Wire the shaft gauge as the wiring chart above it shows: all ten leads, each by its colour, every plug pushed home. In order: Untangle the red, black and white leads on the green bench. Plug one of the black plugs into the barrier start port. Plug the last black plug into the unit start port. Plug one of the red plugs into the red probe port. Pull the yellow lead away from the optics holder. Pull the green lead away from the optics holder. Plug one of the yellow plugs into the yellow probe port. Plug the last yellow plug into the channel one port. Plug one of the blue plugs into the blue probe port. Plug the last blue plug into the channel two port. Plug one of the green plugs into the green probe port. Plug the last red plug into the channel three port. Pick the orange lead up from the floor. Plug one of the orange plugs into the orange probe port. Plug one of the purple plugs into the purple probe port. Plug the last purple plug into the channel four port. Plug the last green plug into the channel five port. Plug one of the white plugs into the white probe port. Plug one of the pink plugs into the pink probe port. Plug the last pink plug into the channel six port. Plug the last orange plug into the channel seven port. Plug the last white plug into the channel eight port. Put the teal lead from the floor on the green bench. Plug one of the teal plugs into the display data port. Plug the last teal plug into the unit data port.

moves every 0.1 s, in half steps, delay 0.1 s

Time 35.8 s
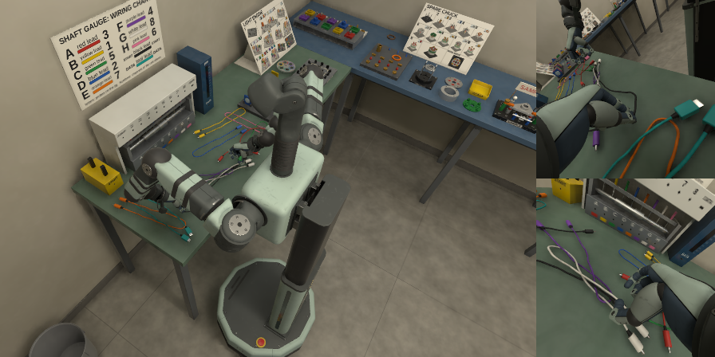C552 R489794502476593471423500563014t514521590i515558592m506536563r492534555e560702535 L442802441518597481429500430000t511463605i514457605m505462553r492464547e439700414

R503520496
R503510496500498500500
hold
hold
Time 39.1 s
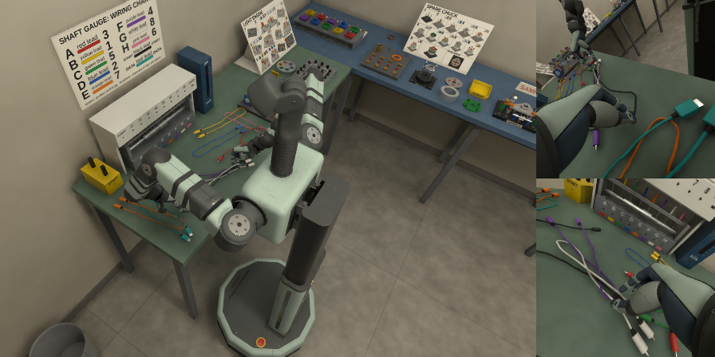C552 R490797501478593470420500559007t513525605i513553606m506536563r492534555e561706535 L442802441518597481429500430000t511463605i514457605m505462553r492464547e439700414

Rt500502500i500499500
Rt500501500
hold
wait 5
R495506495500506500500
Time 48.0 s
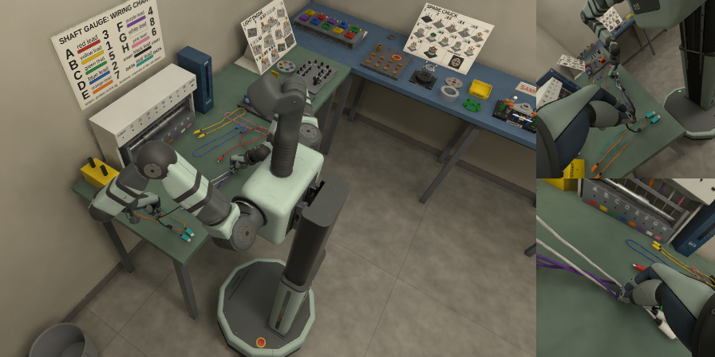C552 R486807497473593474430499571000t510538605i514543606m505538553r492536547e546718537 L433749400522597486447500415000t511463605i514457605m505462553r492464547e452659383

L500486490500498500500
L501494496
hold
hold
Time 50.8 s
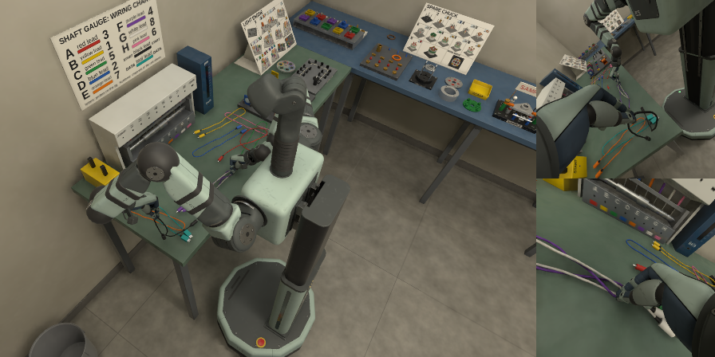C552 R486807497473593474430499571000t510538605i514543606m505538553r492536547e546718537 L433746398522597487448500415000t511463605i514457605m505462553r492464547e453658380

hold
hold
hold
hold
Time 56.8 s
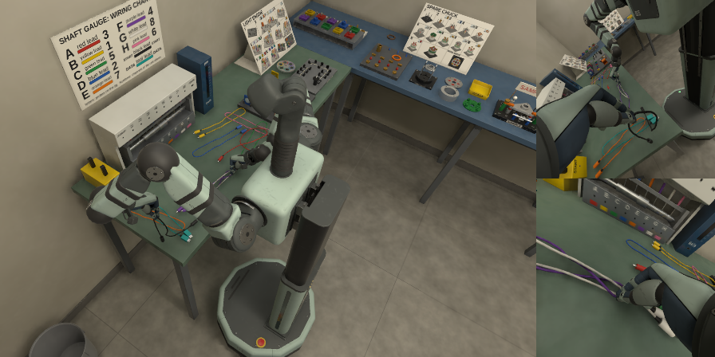C552 R486807497473593474430499571000t510538605i514543605m505538553r492536547e546718537 L433746398522597487448500415000t511463605i514457605m505462553r492464547e453658380

hold
hold
hold
hold
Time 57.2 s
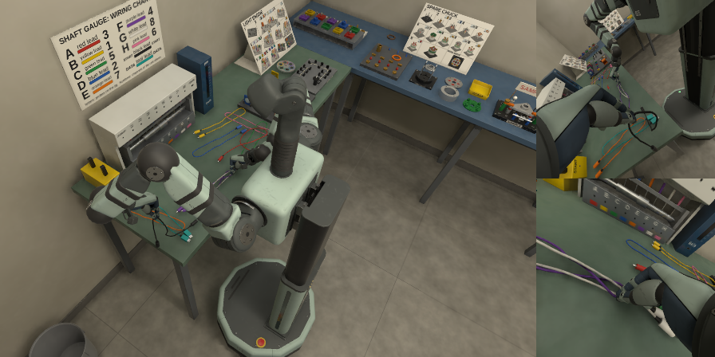C552 R486807497473593474430499571000t510538605i514543605m505538553r492536547e546718537 L433746398522597487448500415000t511463605i514457605m505462553r492464547e453658380

hold
hold
hold
hold
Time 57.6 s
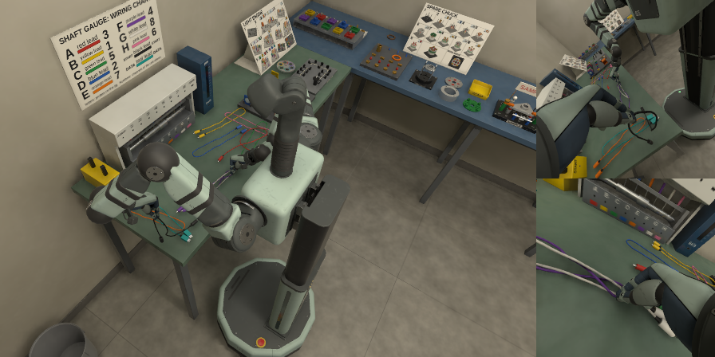C552 R486807497473593474430499571000t510538605i514543605m505538553r492536547e546718537 L433746398522597487448500415000t511463605i514457605m505462553r492464547e453658380

hold
hold
hold
hold
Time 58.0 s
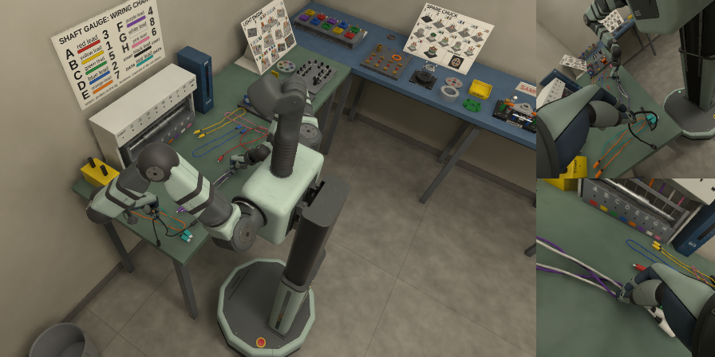C552 R486807497473593474430499571000t510538605i514543605m505538553r492536547e546718537 L433746398522597487448500415000t511463605i514457605m505462553r492464547e453658380

hold
Rt505518493i504481491m500500501 L505486507
Rt504504498i501494497m500500503r500499503 L505472517500498500500
Rt503488500i499509500m500497506r500498506 L507456528500496500500
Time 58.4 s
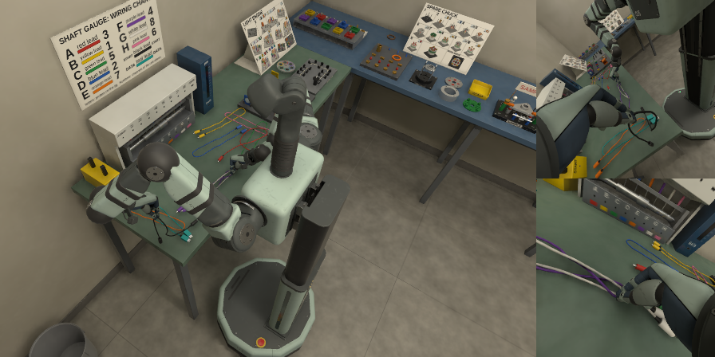C552 R486807497473593474430499571000t510538605i514543605m505538553r492536547e546718537 L433744399522597487448500415000t511463605i514457605m505462553r492464547e455657380

R506504499t503484500i499514500m500499508r500498506 L510446534500496500500
R504496501t503482500i499516500m500499504r500500505 L512432541500494500500
R504482501t501489499i498516500m500500502r500500503 L513424547500494500500
R502468500500498500500t500496500i498512500m500500502e518472500 L513422549502494500500e519486457
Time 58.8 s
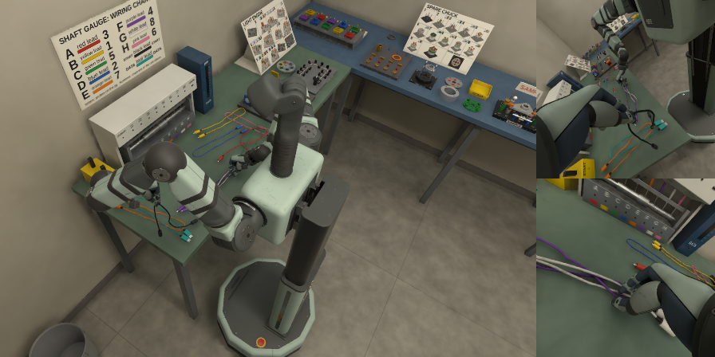C552 R486806497473593474430500571011t513522605i513556605m505536561r492534554e547716537 L435732407522597487451500413000t511463605i514457605m505462553r492464547e461652376

R502460498500496500500i500502500 L512426551502494498500
R502462500504488503500t500501500i500497500 L512434555500494498500
R502468502506480503500t500501500i501495501 L510446561500494500500
R503476507507472503500 L512462572500494500500
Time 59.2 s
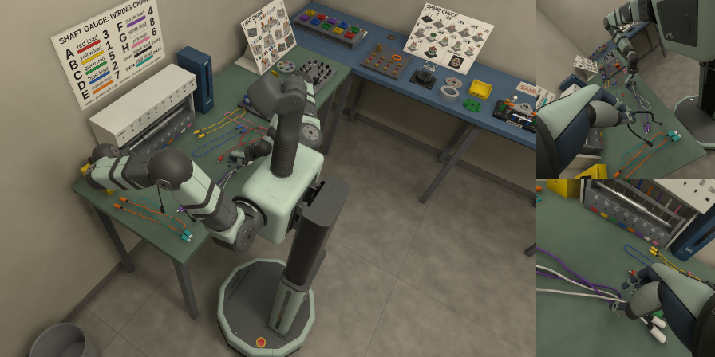C552 R487800497473593474427498569016t513520605i513561605m505536562r492534555e552712537 L436719417523597488454500411000t510463605i514456606m505462553r492464547e463651370

R504478509509468506500i500498500 L513474580
R504482509511466508500 L514484586502496500500
R505482507510464510500 L513492588502496500500
R504478509510464510500 L513498588500494500500
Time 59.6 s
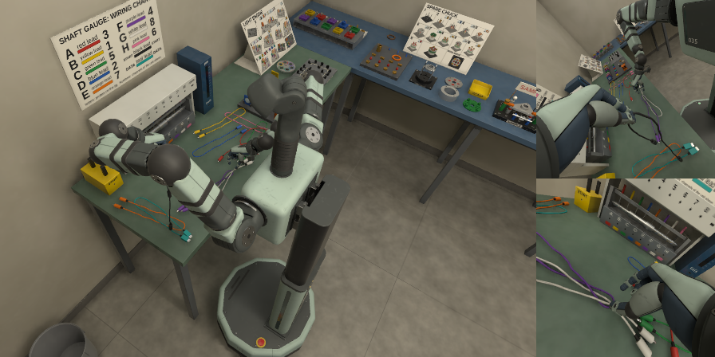C552 R487795500475593474413490548014t513521605i513558605m506536562r492534555e566709535 L439713436523597489457500410000t510463605i514456606m505462553r492464547e460653377

R504472511508464510500 L513498588
R505460517506466509500e521452486 L512496586502496500500
R508446524506468509500e493414484 L511498582502496500500
R510430534506470509500e470384476 L511498580502494500500
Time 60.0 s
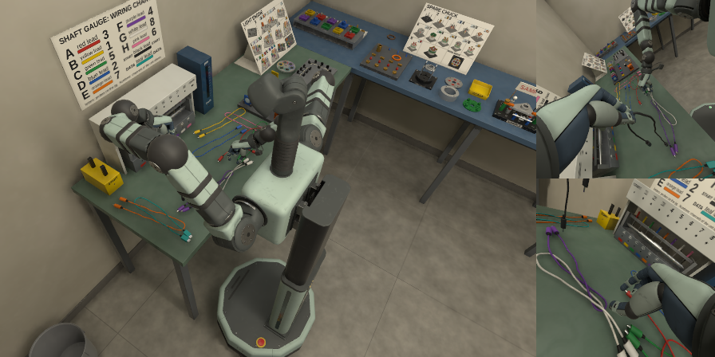C552 R488788503475593473405481524014t513521605i513558605m506536562r492534555e571699532 L441712455524597489460499408000t510463605i514456606m505462553r492464547e457657388

R512416541506470509500e461370462 L511498580
R514406545504468511500e455376450 L513500578502496500500
R513402547504466511500e453396448 L514502576502494500500
R514404545504466511500e456422455 L513502570502494500500
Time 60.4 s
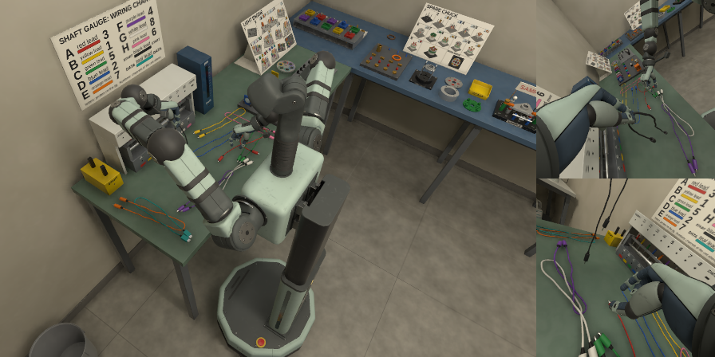C552 R490773511475593472403475505014t513521605i513558605m506536562r492534555e565679525 L442712470524597490463500407000t510463605i514456606m505462553r492464547e455661395

R514406545502468513500e458446465 L512504563500494500500
R511422537500472510500e465470479 L513506560500494500500
R509440528500476508500e476486489 L511508557502494500500
R506464513501486504500e488498498 L512508553502494500500
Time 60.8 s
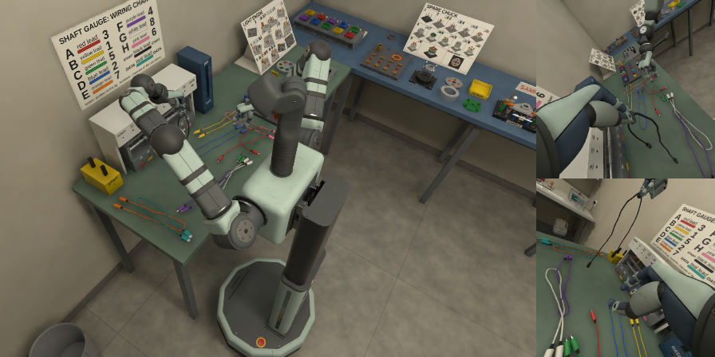C552 R493755520474591468407468482014t513521605i513558605m506536562r492534555e557666517 L445713485524597491466499406000t510463605i514457606m505462553r492464547e453667405

R502484502500494502500e495502503 L511512549502494500500
L508518540
L504528531500496500500
R501500496 L501524516
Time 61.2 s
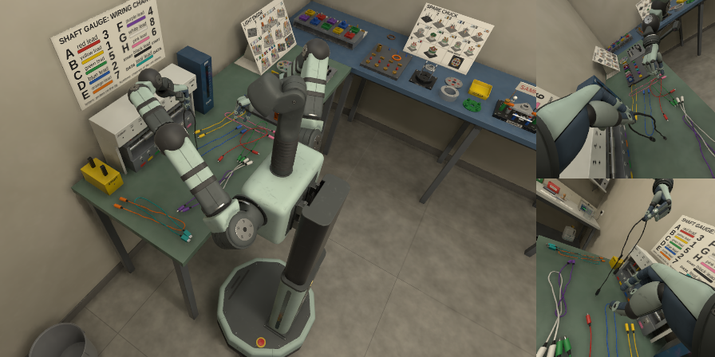C552 R493750523475591467409466476014t513521605i513558605m506536562r492534555e556665516 L446717497525597492470500405000t510463605i514457606m505462553r492464547e453675414

L501512504
hold
hold
hold
